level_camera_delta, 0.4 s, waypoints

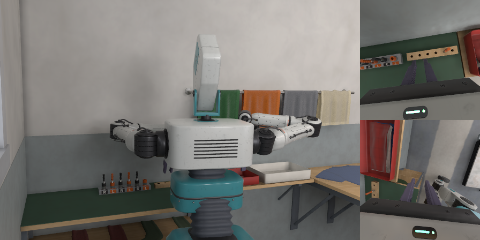R 314 438 1632, -1 99 14, 42 13 -90, 34. L -56 503 1772, -13 93 35, 94 1 35, 25. Base. Camera 609, 0 13 99, 100 -2 0

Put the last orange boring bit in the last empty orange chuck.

R500500500500500500500 L600515552501500500500 B500500500
